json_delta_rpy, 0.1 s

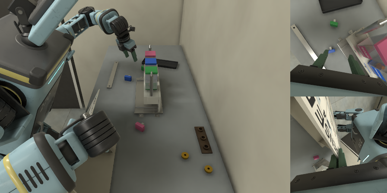R 331 -289 246, -41 57 -71, -87 0 50, 3. L 428 384 171, 23 22 -95, 69 -72 0, 64. Base. Camera 511 -678 690, 0 80 -60, 100 0 0

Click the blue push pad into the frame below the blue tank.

{"right": {"grip": 0.00}, "left": {"position": {"x": -6.3, "y": 2.0, "z": -15.3}, "rotation": {"roll": 0.5, "pitch": -0.3, "yaw": 7.1}}}
